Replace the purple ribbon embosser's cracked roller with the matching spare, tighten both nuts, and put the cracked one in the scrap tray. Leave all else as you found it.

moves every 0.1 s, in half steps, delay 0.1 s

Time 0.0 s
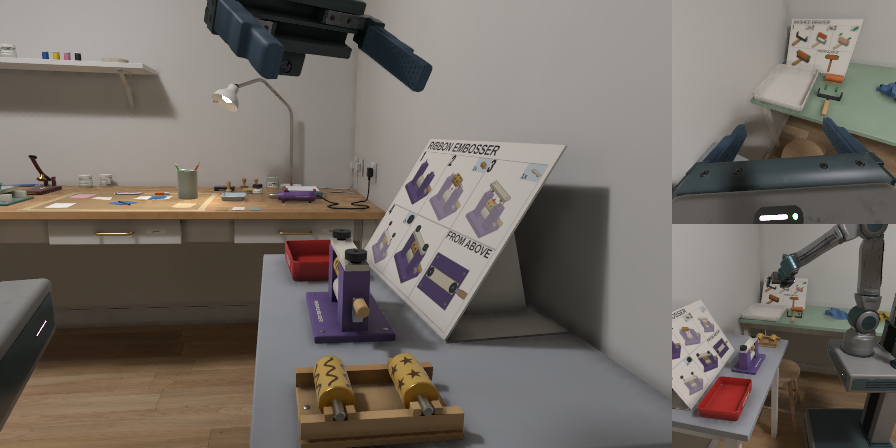C511 R504491329550550429418501443110e398421355

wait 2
R500502500503502497500
R500504503507506496500
R499508504511512491500
R499512504515516487500
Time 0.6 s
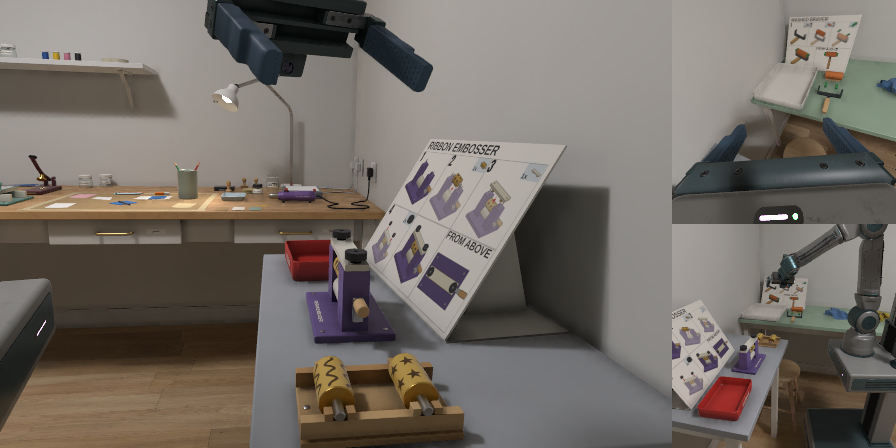C511 R504492329549551430416505445110e398421355

R497516506521520484500
R499520507525524482500
R499522510528530480500
R499524513531534474500
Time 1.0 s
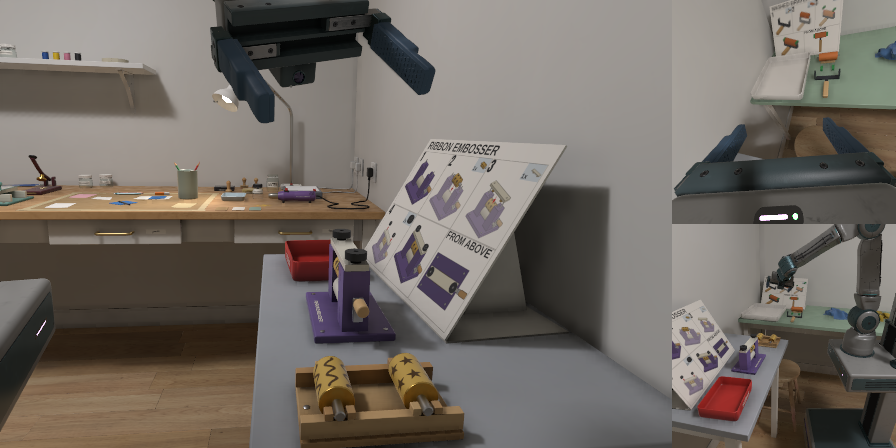C511 R504495330544557431411523461110e400421356

R496526516533540471500
R495530520536544471500
R498532523539550468500
R498532526539554465500
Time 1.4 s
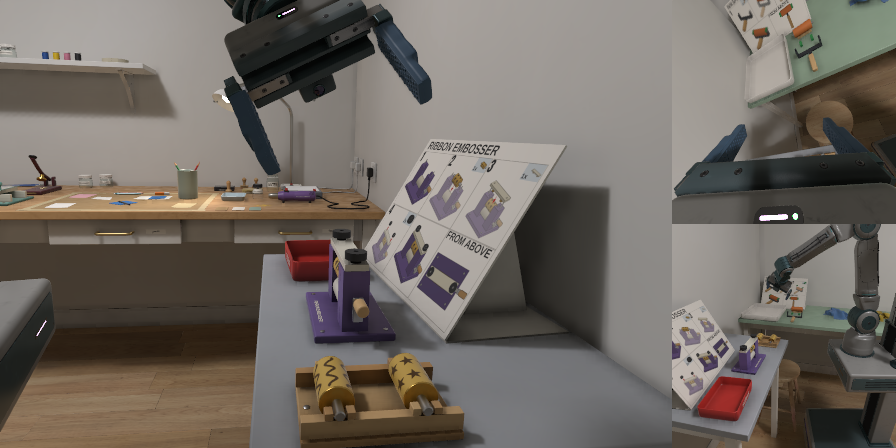C511 R503501334536565433412547498110e404422357

R495534528539558465500e522506521
R495534534540564464500
R497534538540568464500
R497534538539572462500
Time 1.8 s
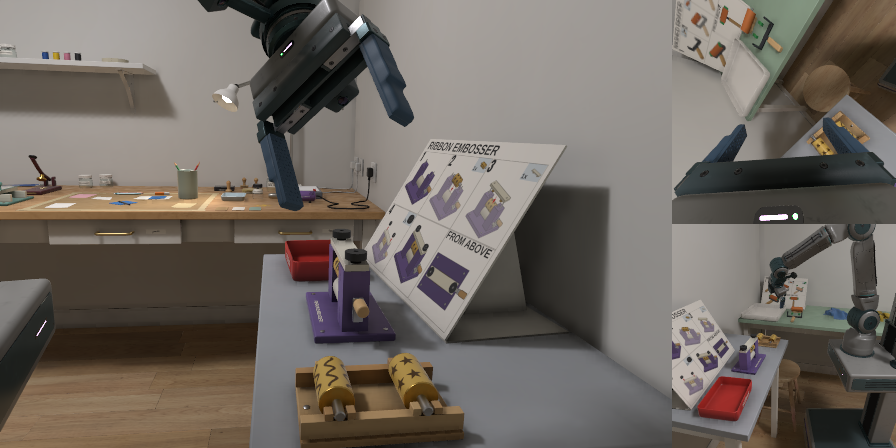C511 R502508341527575440437561548110e409423361

R498534542537574464500
R498534548536578465500
R500532552536580468500e525510526
R501530554533582468500e522510529
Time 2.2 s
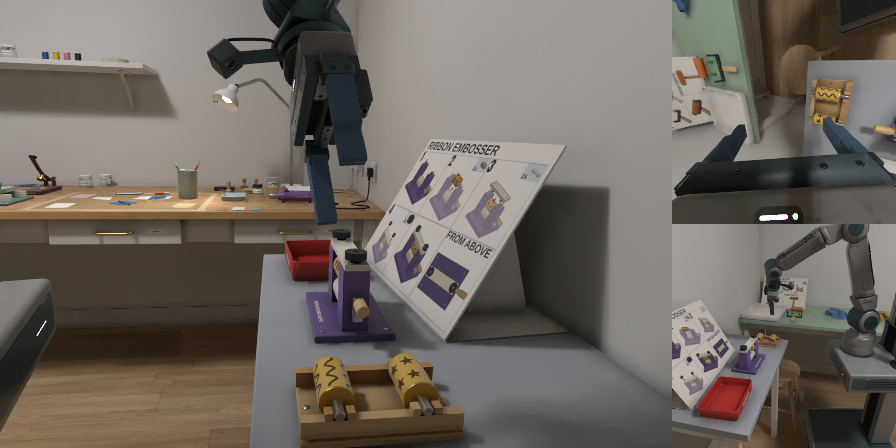C511 R502515350516585450491552585110e414425365

R501528557532584470500e520512528
R501528557530584471500
R503526558529584475500
R504522559528584477500
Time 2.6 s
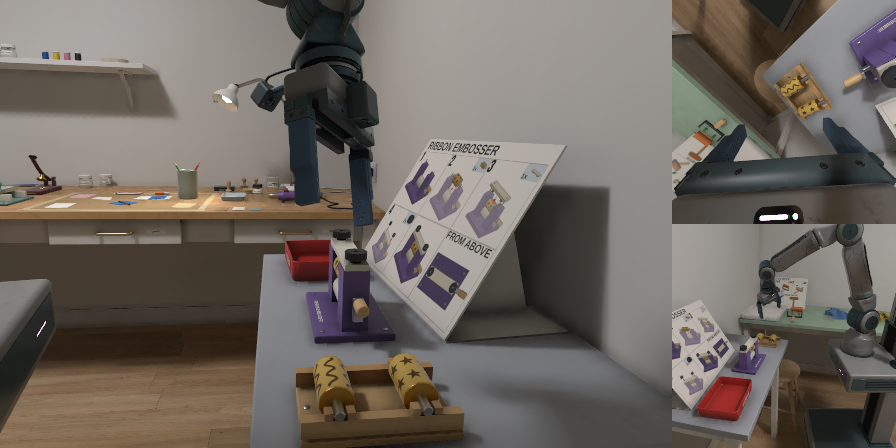C511 R502521362509592462553528580110e419427371

R507520559525582480500
R507518559522578483500
R508516558522576485500
R507514556520572488500
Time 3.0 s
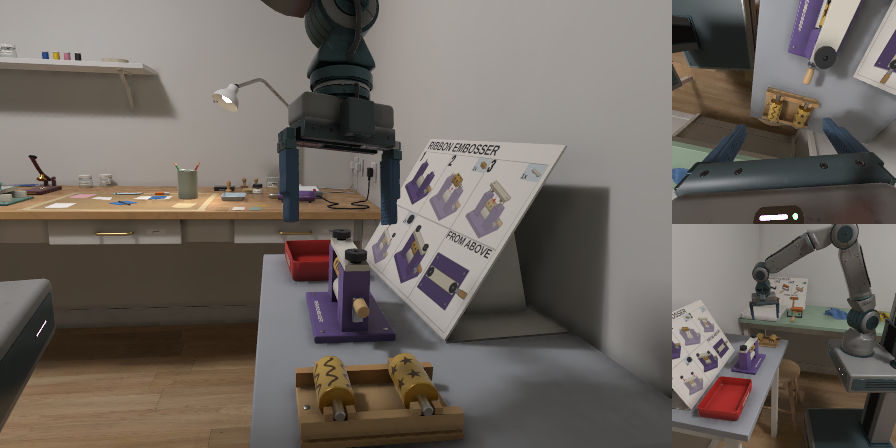C511 R503525374503597476592507539110e423430375

R507512554518568490500
R507512551517564491500
R508510547517558494500
R508508544514552497500
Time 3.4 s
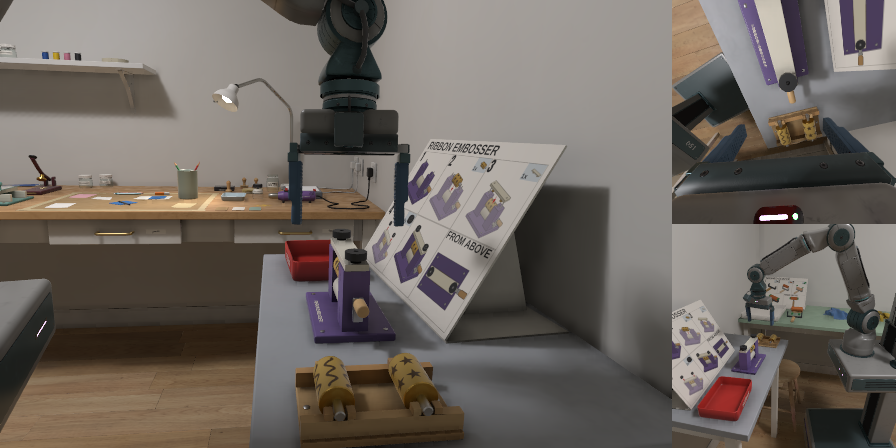C511 R505528386501599488600498491110e425432380

R507506539511548497500
R508504535511542497500e503508520
R505502530510534498500
R505502524507528498500
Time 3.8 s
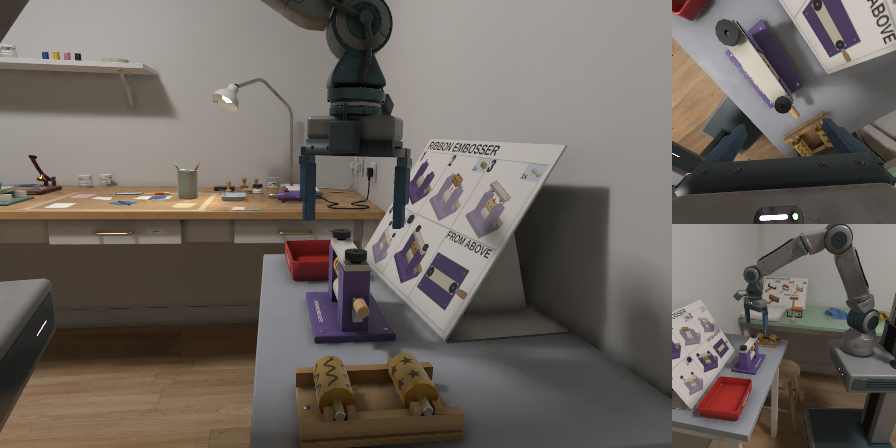C511 R507529394500600496591498459110e427434383

R503502520506522500500
R502502513503514500500
R502500504503508500500
R501500501
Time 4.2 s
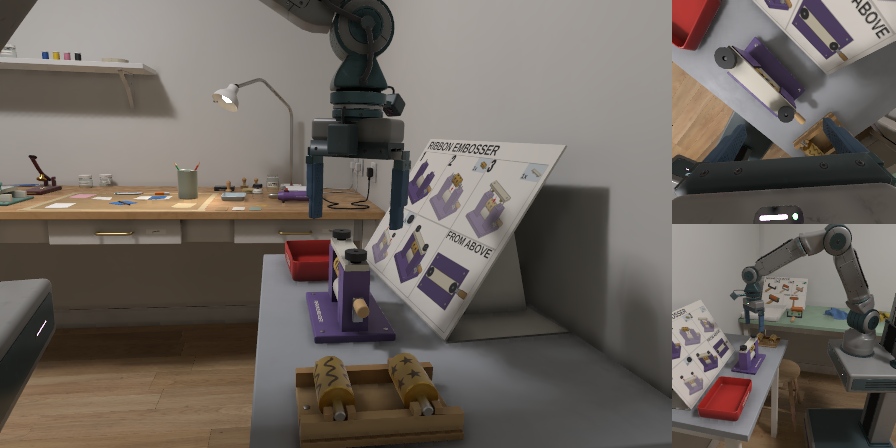C511 R507530397500600499585500447110e427435386

hold
hold
hold
R501518499500500500460
R504534498500500500460
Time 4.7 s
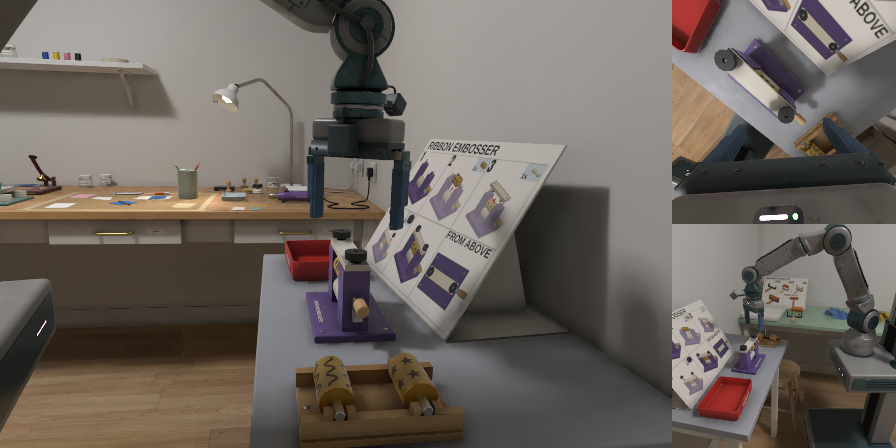C511 R507530397500600500584500446110e427435385

R506544500500500500460
R503540500500500500478
R503536500
R501530499
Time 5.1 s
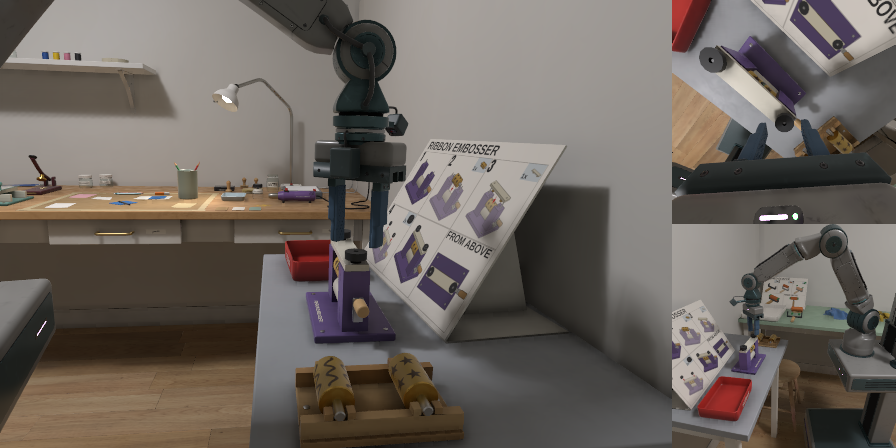C511 R508537397500600500584500445048e431438387

R500518500
hold
R500500500
hold
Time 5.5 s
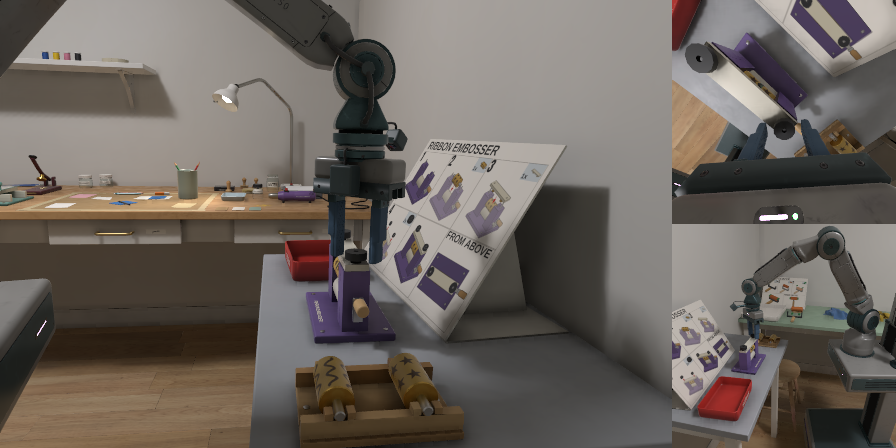C511 R508542397500600500584500445048e432439388

R501500499500500500466
hold
R500500500
hold
R500500500500492500500
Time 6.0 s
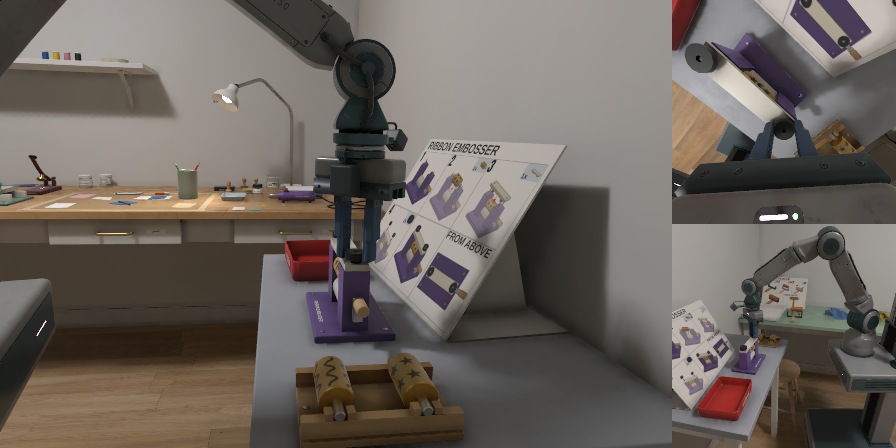C511 R508542397500600500584500445029e432439388

R500500500500454500500
R500500500500410500500
R500500500500388500500
R500500500500386500500
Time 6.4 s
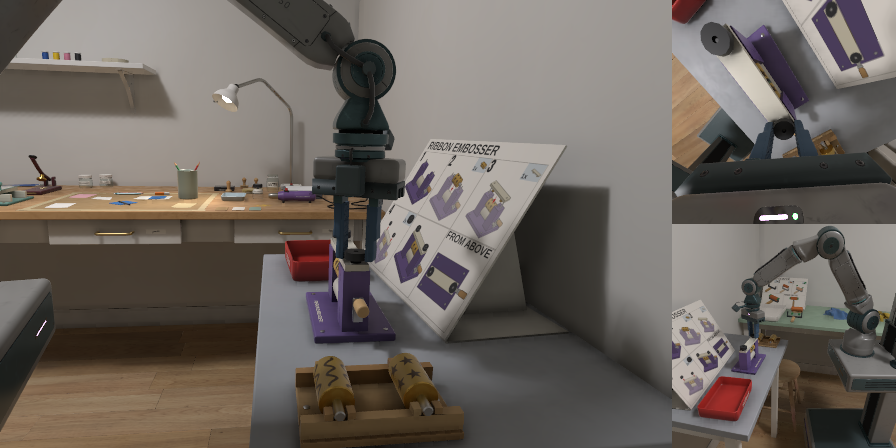C511 R508542397500600500597500475029e433438386

R500500500500386500500
R500500500501384501500
R500500500501384501500
R500500500499384501500
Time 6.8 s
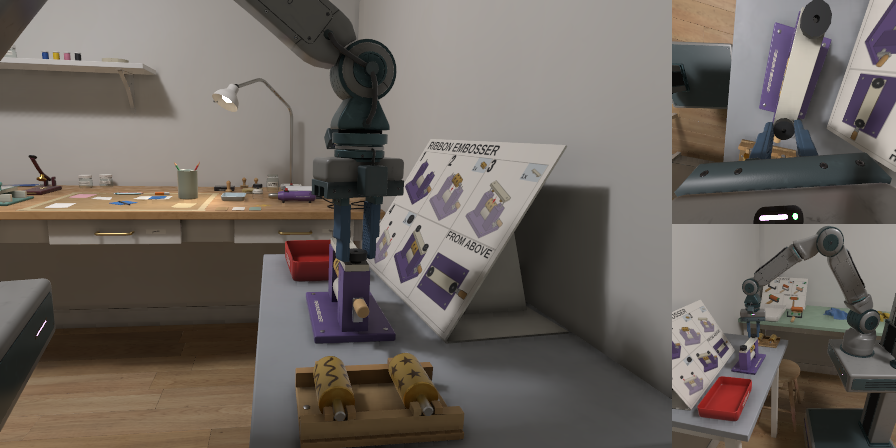C511 R508542397500600500584500555029e435437380

R500500500499386501500
R500500500500386503500
R500500500499386501500
R500500500499384501500
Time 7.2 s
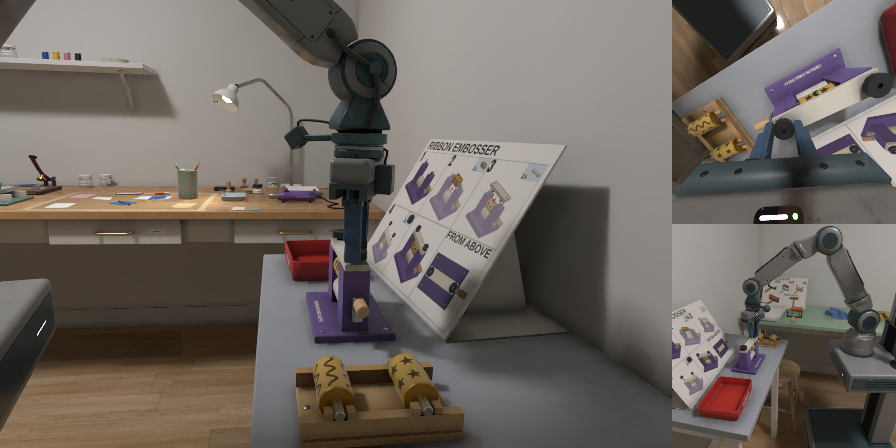C511 R508542397500600500516500599029e437436374

R500500500499384501500
R500500500499384501500
R500500500499386501500
R500500500499386501500
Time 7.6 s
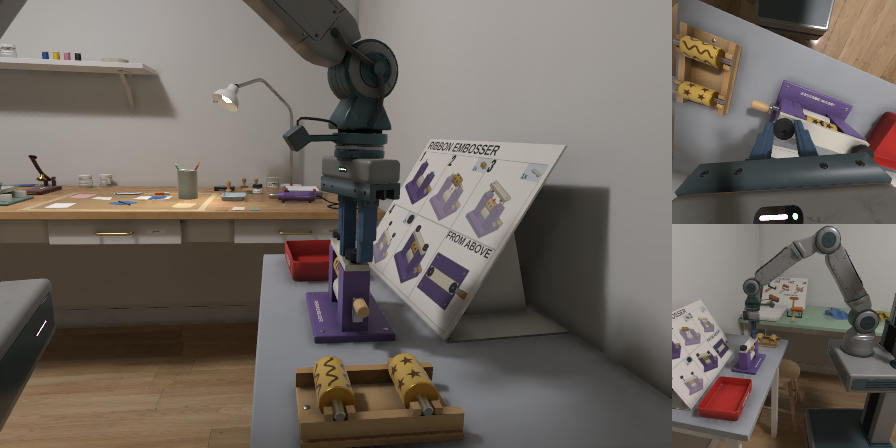C511 R508541397500600500437500578029e439436369

R501500501500384500500
R501500501500384500500
R501500501500386500500
R500500500500386503500
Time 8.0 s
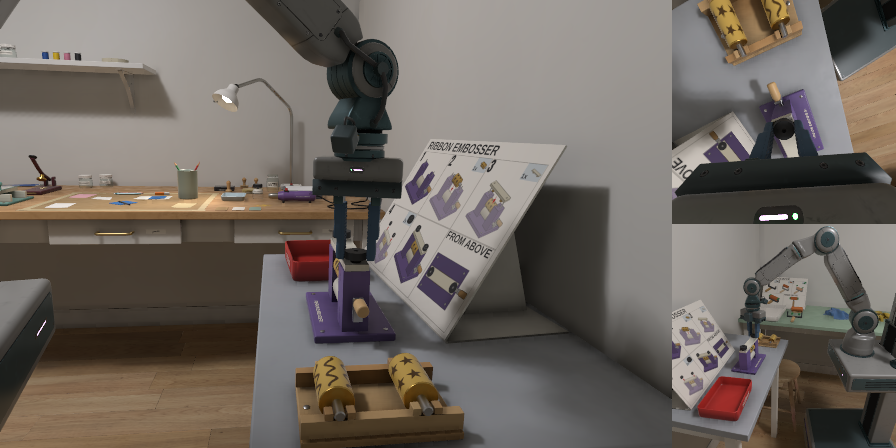C511 R508541397500600500400500505029e441437363

R500500500500384503500
R500500500500384503500
R500500500500386503500
R500500500499394501500
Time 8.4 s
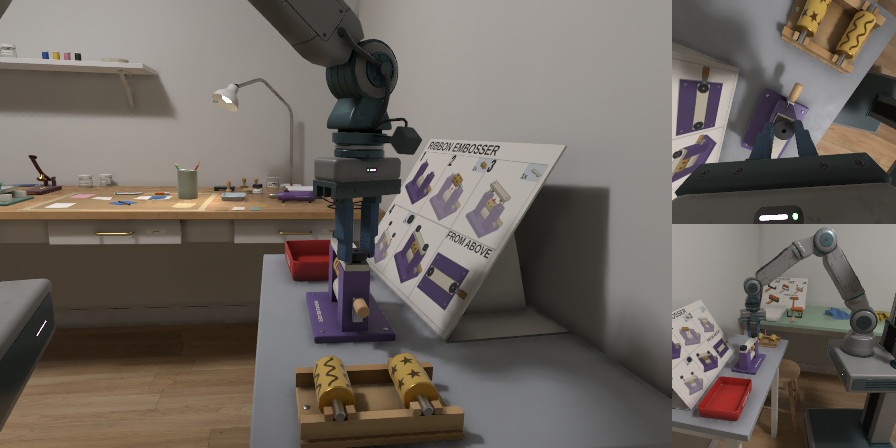C511 R508541397501600500429500429029e443438358

R500500500499432501500
R500500500499474501500
hold
hold
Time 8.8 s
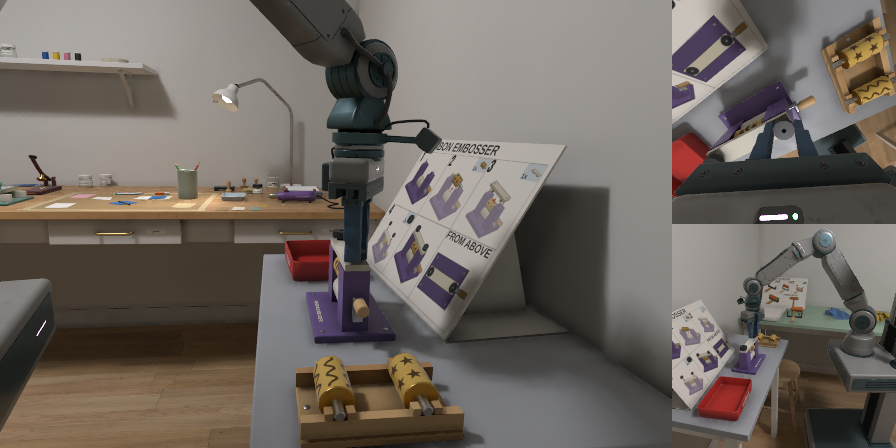C511 R508541397501600500472501404029e445439354

R500500500499500501511
hold
hold
hold
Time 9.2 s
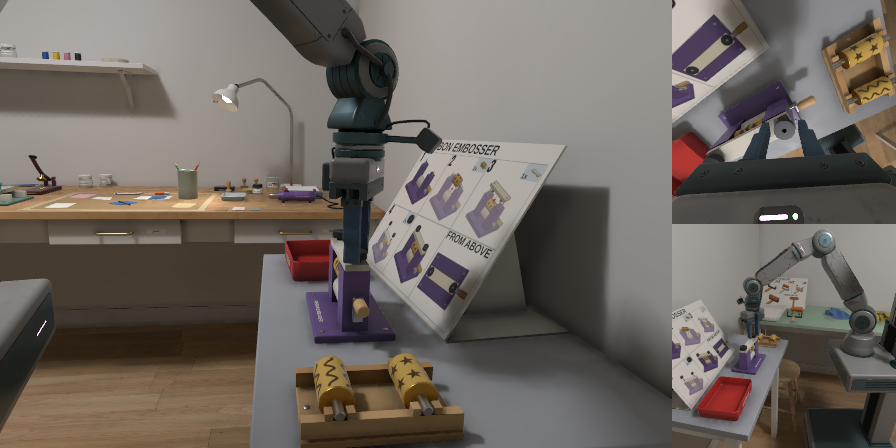C511 R508541397500600500473500404040e445439354

R499500499500508500500
R500500500500546500500
R500498500500588500500
R500498500500610500500
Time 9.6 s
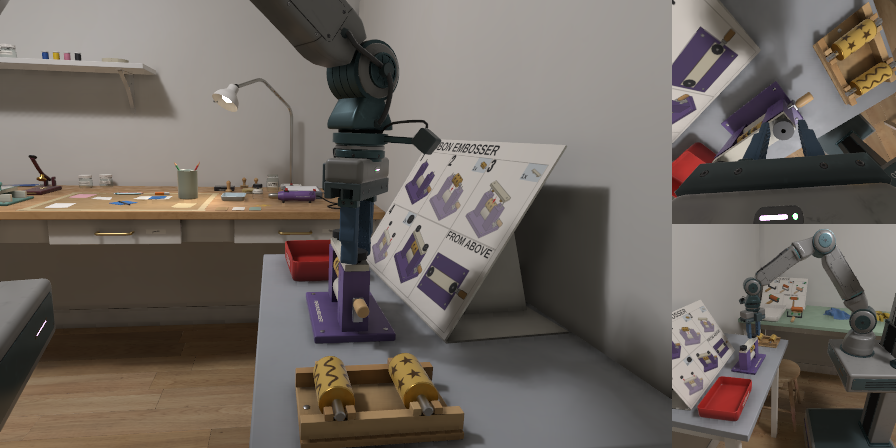C511 R508541397500600500460500408040e444439355

R500498500499614499500
R500500500499616499500
R500500500500616500500
R500500500501614499500
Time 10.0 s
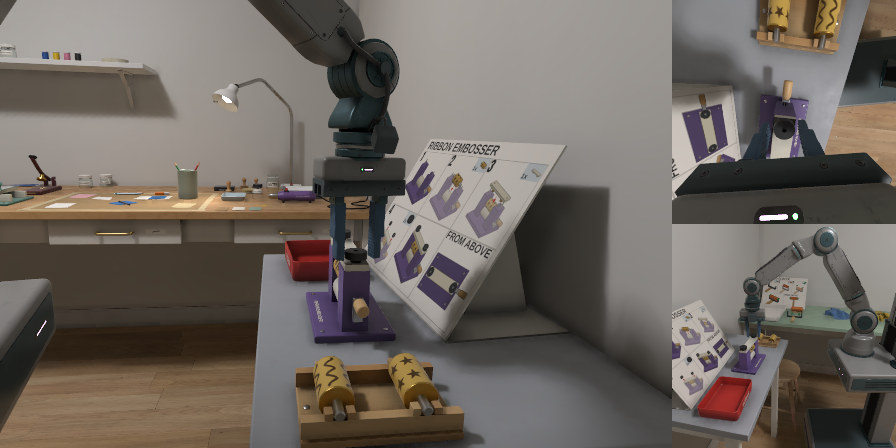C511 R508541397500600500403500476040e442437361

R500500500499614499500
R499500501500614500500
R500500500500616500500
R501500499500616500500
